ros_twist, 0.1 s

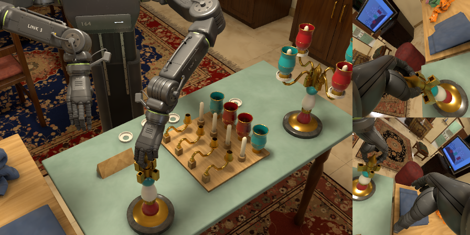R 575 -26 368, 0 0 -100, 100 0 0, 81, tips 13 -10 103, 18 89 104, 3 90 105, -11 90 102, -24 88 86. L 669 128 276, -1 1 -100, -86 51 2, 23, tips 14 -23 104, 20 -60 105, 5 -59 105, -9 -34 52, -17 -33 47. Base. Camera 1412 151 1090, -74 6 -67, 9 100 -1

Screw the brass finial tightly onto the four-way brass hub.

right_twist: {linear: {x: 0.000, y: 0.000, z: 0.000}, angular: {x: 0.00, y: 0.00, z: 0.00}}
right_gripper: {position: 0.081}
right_thumb: {thumb_x: 0.000, thumb_y: 0.000, thumb_z: 0.000}
right_index: {index_x: 0.000, index_y: 0.000, index_z: 0.000}
right_middle: {middle_x: 0.000, middle_y: 0.000, middle_z: 0.000}
right_ring: {ring_x: 0.000, ring_y: 0.000, ring_z: 0.000}
right_little: {little_x: 0.000, little_y: 0.000, little_z: 0.000}
left_twist: {linear: {x: -0.004, y: 0.003, z: 0.008}, angular: {x: -0.04, y: -0.02, z: -1.14}}
left_gripper: {position: 0.009}
left_thumb: {thumb_x: -0.007, thumb_y: 0.043, thumb_z: 0.019}
left_index: {index_x: 0.000, index_y: -0.027, index_z: 0.008}
left_middle: {middle_x: -0.002, middle_y: -0.016, middle_z: 0.017}
left_ring: {ring_x: 0.000, ring_y: 0.000, ring_z: 0.000}
left_little: {little_x: 0.000, little_y: 0.000, little_z: 0.000}
cmd_vel: {linear: {x: 0.000, y: 0.000}, angular: {z: 0.00}}
